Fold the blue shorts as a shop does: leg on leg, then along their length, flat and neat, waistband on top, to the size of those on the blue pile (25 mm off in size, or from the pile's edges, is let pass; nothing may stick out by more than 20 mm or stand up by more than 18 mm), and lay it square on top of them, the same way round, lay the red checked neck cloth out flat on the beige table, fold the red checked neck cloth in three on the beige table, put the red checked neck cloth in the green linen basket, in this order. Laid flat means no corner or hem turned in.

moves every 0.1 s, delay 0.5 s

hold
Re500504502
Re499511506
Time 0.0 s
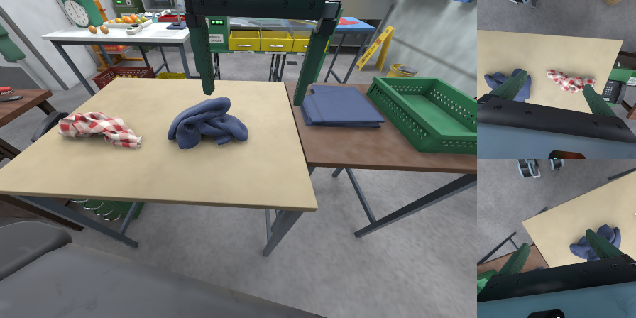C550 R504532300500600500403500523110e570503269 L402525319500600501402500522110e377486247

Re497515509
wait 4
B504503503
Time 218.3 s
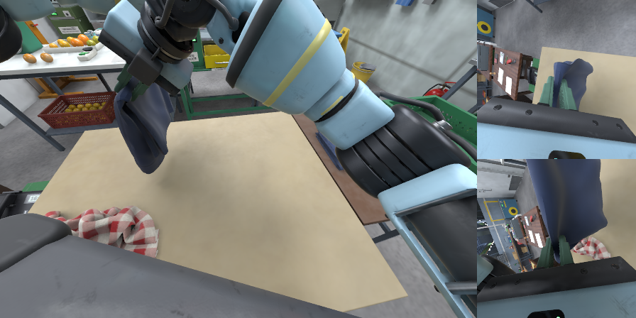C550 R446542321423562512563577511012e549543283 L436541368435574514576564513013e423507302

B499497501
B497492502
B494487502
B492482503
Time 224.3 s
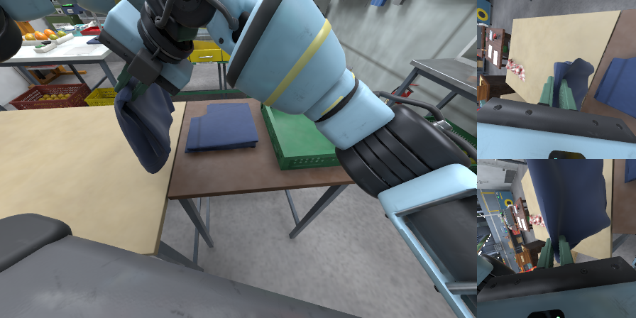C550 R446542321423562512563577511012e549543283 L436541368435574514576564513013e423507301

B516498500
B504500500
hold
L499498498500501500500 B500500500
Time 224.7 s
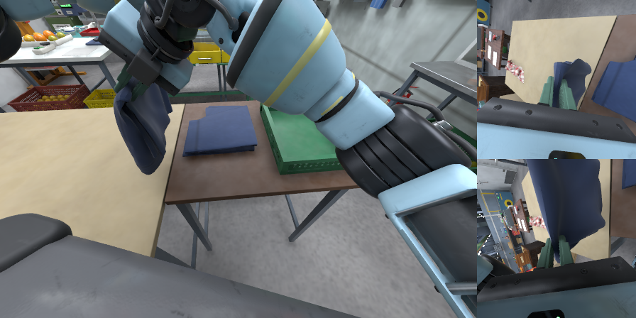C550 R446542321423562512564576511012e549543283 L436541368435575514576564513013e423507302

B503499500
B505499500
B506500500
B506500500
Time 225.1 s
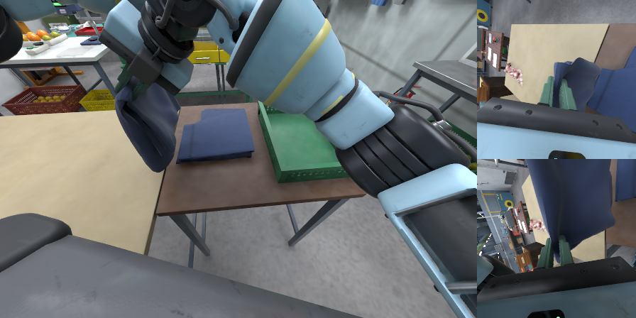C550 R446542322423562512563576511012e549543284 L436541368435574514576564513013e423507302

B506500500
B507499500
B508499500
B509499500
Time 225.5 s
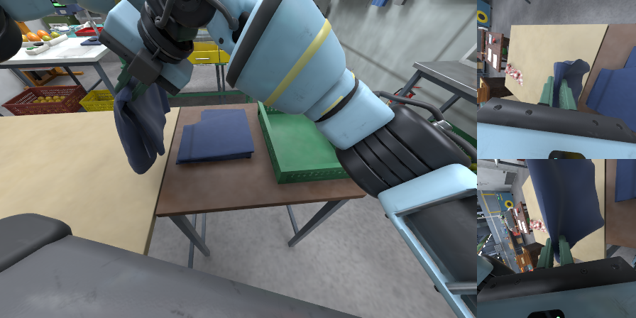C550 R446542322423562512563577511012e549543283 L436541368435574514576564512013e423507301

B509499500
B510499500
B510499500
B511499500
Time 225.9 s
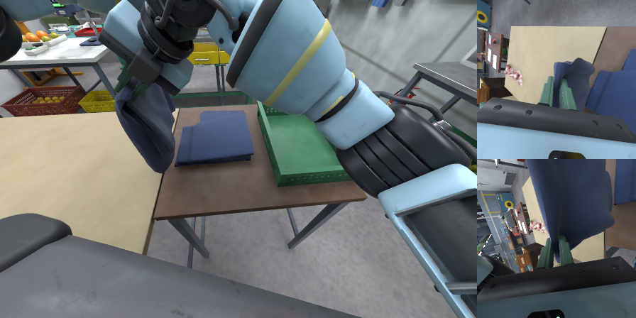C550 R446542322423562512563577511012e549543283 L436541368435574514576564512013e423507302

B511499500
B511500500
B510500500
B511499500
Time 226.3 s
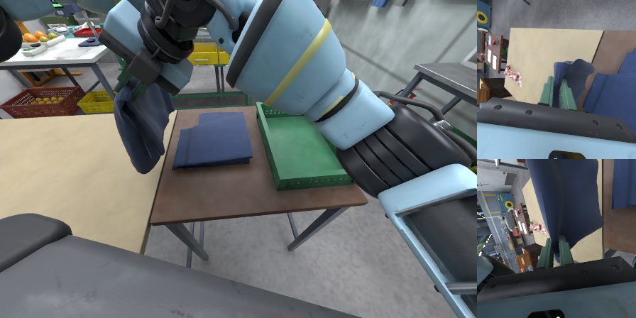C550 R446542322423562512563577511012e549543283 L436541368435574514576564512013e423507302

B511499500
B511499500
B510499500
B510499500
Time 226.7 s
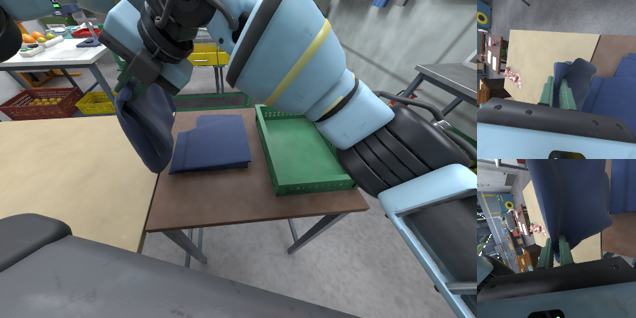C550 R446542321423562512563577511012e549543283 L436541368435574514576564512013e423507301

B509499500
B509499500
B509499500
B508499500
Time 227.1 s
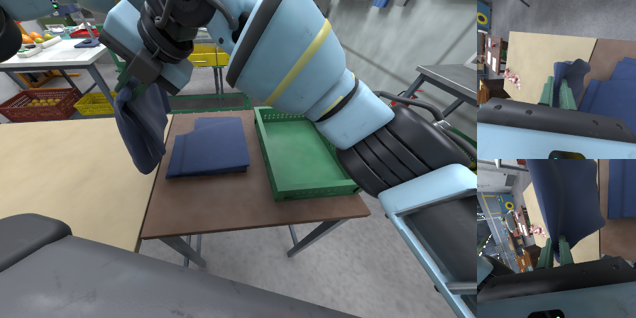C550 R446542321423562512563577511012e549543283 L436541368435574514576564512013e423507301

B507500500
B507500500
B506500500
B505499500
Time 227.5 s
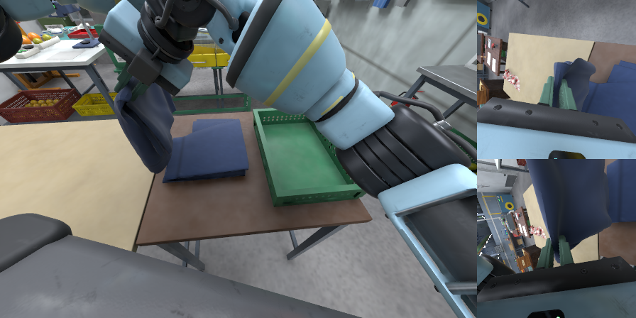C550 R446542321423562512563577511012e549543283 L436541368435574514576564512013e423507301

B504499500
B503500500
hold
B501500500
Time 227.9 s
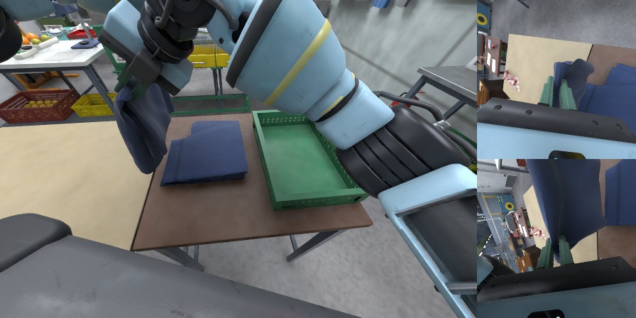C550 R446542321423562512563577511012e549543283 L436541368435574514576564512013e423507301

hold
hold
hold
hold
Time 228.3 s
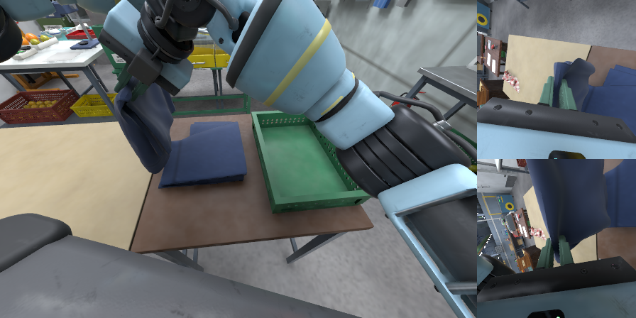C550 R446542321423562512563577511012e549543283 L436541368435574514576564512013e423507301

hold
hold
hold
R500500500
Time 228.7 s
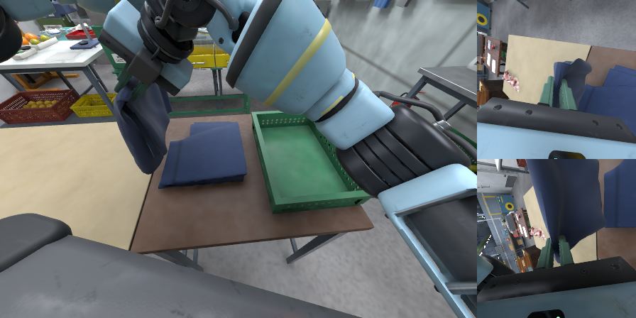C550 R446542321423562512563577511012e549543283 L436541368435574514576564512013e423507301

hold
hold
hold
hold
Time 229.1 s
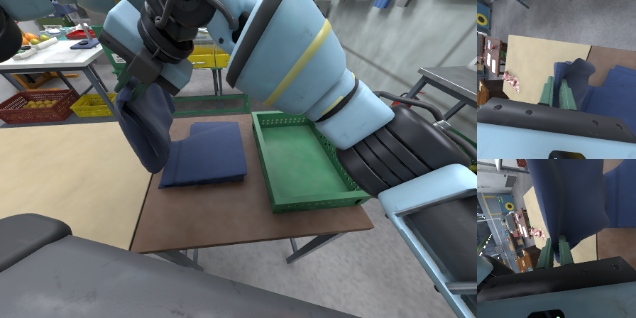C550 R446542321423562512563577511012e549543283 L436541368435574514576564512013e423507302

hold
hold
hold
hold
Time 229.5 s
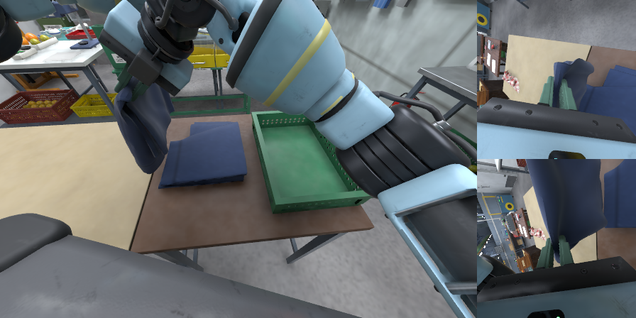C550 R446542322423562512563577511012e549543283 L436541368435574514576564512013e423507302

hold
hold
hold
hold
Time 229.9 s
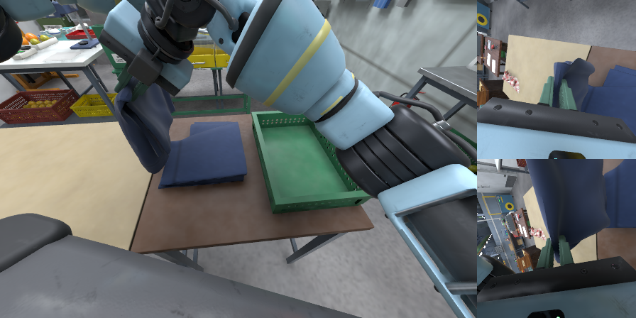C550 R446542322423562512563577511012e549543283 L436541368435574514576564512013e423507302

hold
hold
hold
hold
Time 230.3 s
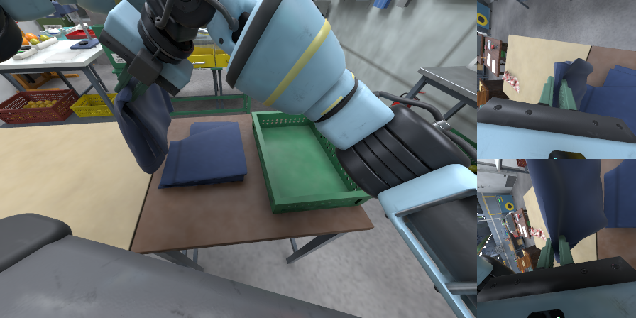C550 R446542322423562512563577511012e549543283 L436541368435574514576564512013e423507302

hold
hold
hold
hold
